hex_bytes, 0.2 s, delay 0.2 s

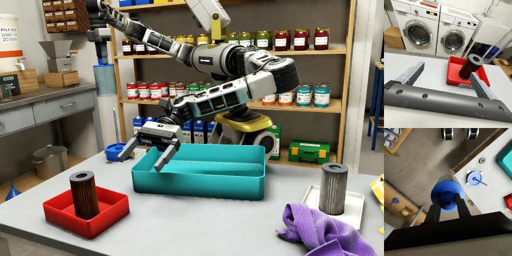R -358 75 1261, 0 100 0, 62 0 -78, 34. L -142 287 713, -50 42 -76, -84 -2 55, 110. Base. Camera 421, -1 28 96, 100 5 0

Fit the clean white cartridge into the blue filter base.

800800800800800800FFF79F5BC7049387D775800F800800800
